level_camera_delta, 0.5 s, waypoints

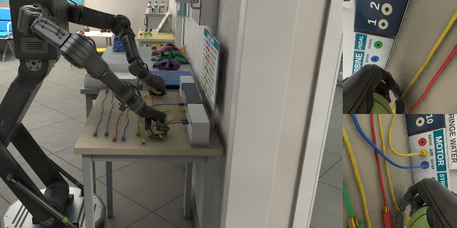R -21 595 1344, 29 82 -50, 86 0 50, 0, tips 18 37 105, 19 55 107, 6 45 63, -10 42 56, -22 41 51. L -54 593 1897, -2 83 56, -100 0 -3, 0, tips 17 -36 106, 19 -55 107, 7 -44 64, -10 -41 57, -21 -41 52. Base. Camera 597, 1 34 94, 100 -3 0

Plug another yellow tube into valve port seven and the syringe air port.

R418473499481482488500t500501500i500499500m500500503r499500503l500500501 L412471492523518499500t500498499i500503499m500499502r500499501l501500501 B500500500
